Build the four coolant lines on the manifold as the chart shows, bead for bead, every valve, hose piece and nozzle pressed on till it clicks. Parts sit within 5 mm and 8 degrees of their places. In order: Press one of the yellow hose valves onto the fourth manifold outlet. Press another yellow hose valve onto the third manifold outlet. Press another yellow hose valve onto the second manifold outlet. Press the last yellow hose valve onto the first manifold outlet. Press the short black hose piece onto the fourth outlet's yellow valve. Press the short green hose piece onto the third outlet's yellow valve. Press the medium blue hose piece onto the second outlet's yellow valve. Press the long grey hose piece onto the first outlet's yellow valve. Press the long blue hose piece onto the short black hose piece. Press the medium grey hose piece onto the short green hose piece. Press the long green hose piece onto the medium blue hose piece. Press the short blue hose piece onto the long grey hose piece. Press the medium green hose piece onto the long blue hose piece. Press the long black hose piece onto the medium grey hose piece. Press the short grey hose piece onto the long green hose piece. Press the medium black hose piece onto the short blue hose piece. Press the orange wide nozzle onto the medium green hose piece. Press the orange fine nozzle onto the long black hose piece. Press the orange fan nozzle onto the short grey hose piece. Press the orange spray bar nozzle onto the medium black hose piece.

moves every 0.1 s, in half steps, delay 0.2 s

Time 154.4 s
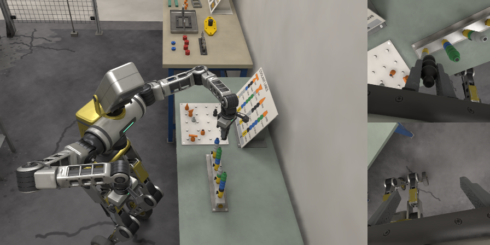C544 R450776420500600500450500413110e378726417 L554793529501600500442501419024e528751592

L486500400498496501500
L488528419
L491550440499498498500
L494560465499498498500e504516476
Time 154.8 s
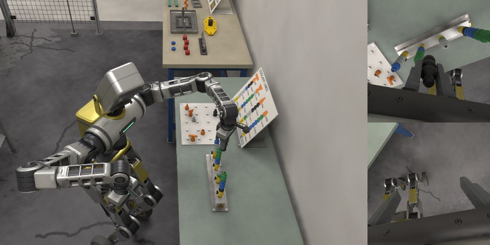C544 R450776420500600500450500413110e378726417 L551790507500600500444500417024e530749573

L497554484
L500540496
L502526499500498500500
hold
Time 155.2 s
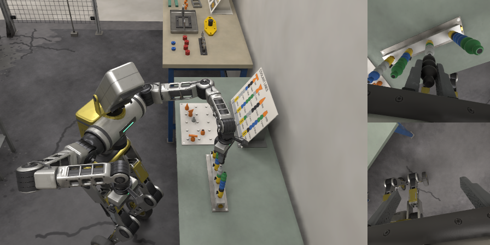C544 R450776420500600500450500413110e378726416 L550802501500600500445500417024e531753570

L500502500500500500500
hold
hold
L498512501
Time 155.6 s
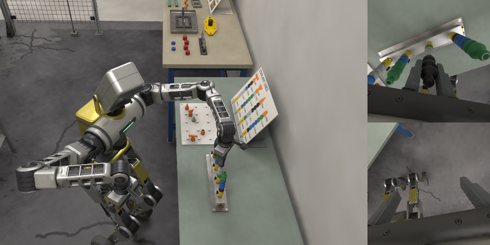C544 R450776420500600500450500413110e378726416 L550804501500600500446500416024e531754570

L498522501
L500526500
L500522500
L500520500
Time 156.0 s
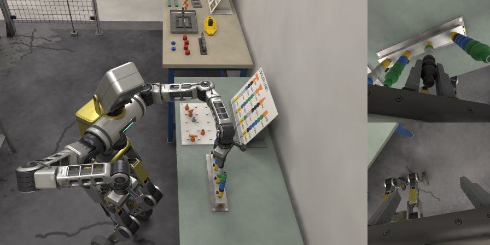C544 R450776420500600500450500413110e378726416 L550807501500600500445500416024e531755570

L501522502501500502500
L501528502
L500532504504500503500
L500532504
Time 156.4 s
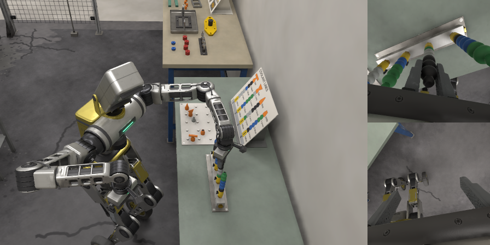C544 R450776420500600500450500413110e378726416 L550809501500600500446500416024e531756570

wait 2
L501518502501500502500
L500504500500500500500
L500500500
L500498500
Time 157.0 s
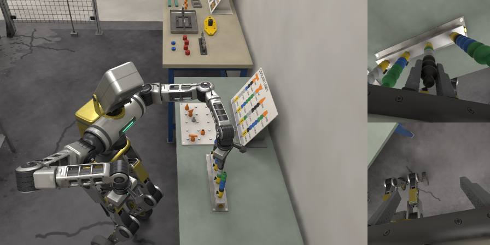C544 R450776420500600500450500413110e378726416 L550809501500600500446500416024e531756570

hold
hold
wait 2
L500498500500500500512
L500500500
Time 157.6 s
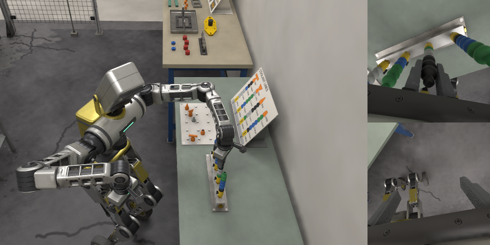C544 R450776420500600500450500413110e378726416 L550809501500600500446500416024e531756570

hold
hold
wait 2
L500486500
L500466500
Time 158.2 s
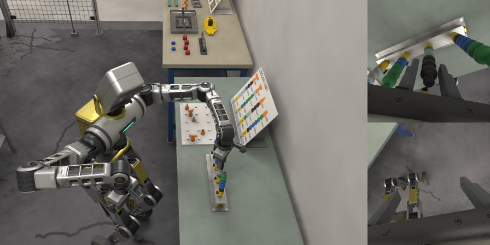C544 R450776420500600500450500413110e378726416 L550809501500600500446500416036e531756570

L500440500
L498424505
L494434525500498500500
L489458547500496500500
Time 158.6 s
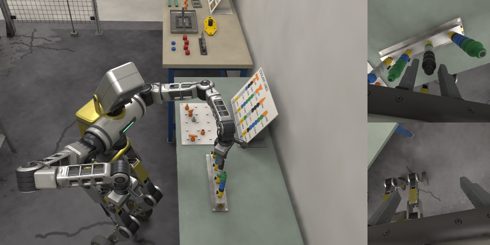C544 R450776420500600500450500413110e378726416 L550800501500600500446500416036e531753570

L482486575500496500500
L477508595500496500500
L475526605501496502500
L476536604501494502489
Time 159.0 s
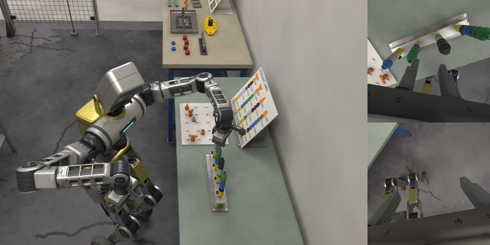C544 R450776420500600500450500413110e378726416 L546793516501600500448500415036e529750585

L476542602
L476542602500496500500
L476542602501494502500
L476540602503494501500
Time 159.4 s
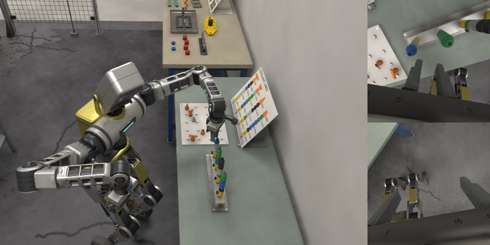C544 R450776420500600500450500413110e378726416 L541801538501600499451500413025e522757607

L476540602503496501500
L476540602500496500500
L475542601500494500500
L475542601501494502500
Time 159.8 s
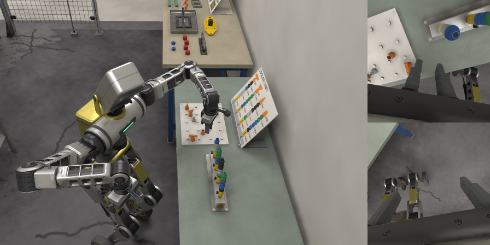C544 R450776420500600500450500413110e378726416 L536810560501600500454500411025e508762626

L475540601501496502500
L476540602500496500500e400520550
L476540602502494499500e398522542
L476540602e404520530
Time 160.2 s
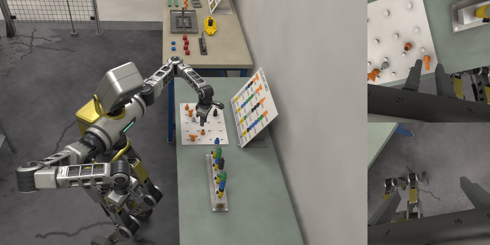C544 R450776420500600500450500413110e378726416 L531819582500600500458500409025e487766640

L477540600500496500500e407510522
L477542600500494500500e412506515
L478542593
L480542583500496500500
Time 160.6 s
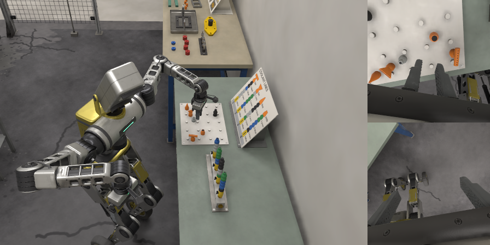C544 R450776420500600500450500413110e378726416 L526828604500600500461500408025e467769646

L484540565500496500500
L487536548503496501500
L494528529
L498518514
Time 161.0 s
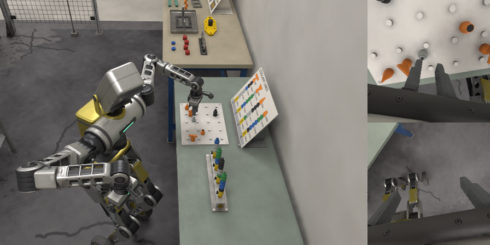C544 R450776420500600500450500413110e378726416 L523837619500600500464500407025e457769646

L499510503
hold
hold
hold
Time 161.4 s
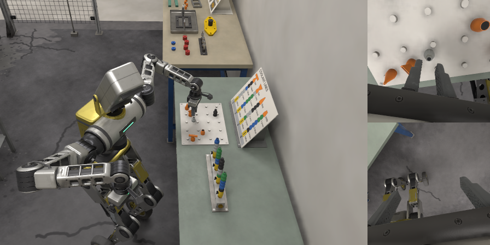C544 R450776420500600500450500413110e378726416 L522839621500600501464501407025e457769646

L500510500e502508499
L502522499e500512500
L503532501e504508500
L500538500e507500501
L498534501
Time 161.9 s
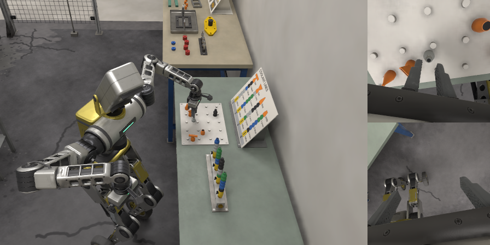C544 R450776420500600500450500413110e378726416 L523842620500600501464501407025e458770646

L500526500
L500518500
L500510500
L500504500
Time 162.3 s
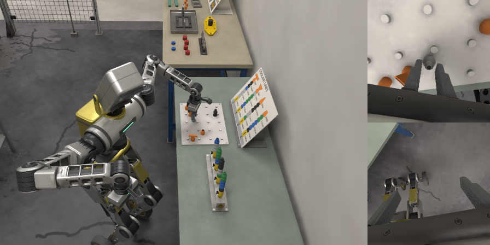C544 R450776420500600500450500413110e378726416 L523849621500600501464501407025e460770646

hold
hold
L500500500499500498475
hold
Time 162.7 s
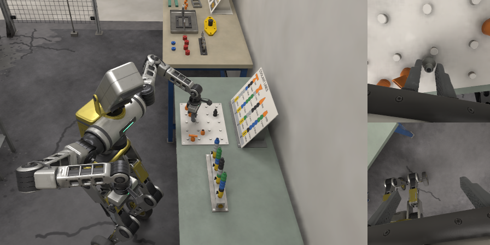C544 R450776420500600500450500413110e378726416 L523850621500600501464501407025e460770646

hold
hold
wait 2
L500486500
L501468497
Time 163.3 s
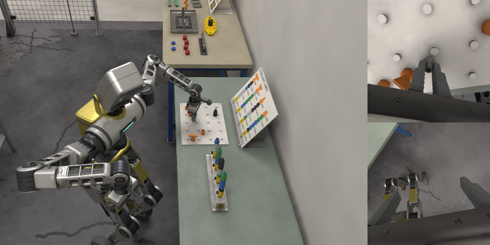C544 R450776420500600500450500413110e378726416 L523850621501600500464501407014e460770646

L505444482500498500500
L510428464501496502500e509500500
L515426444501494502500e530502499
L522432425498494501500e549504496
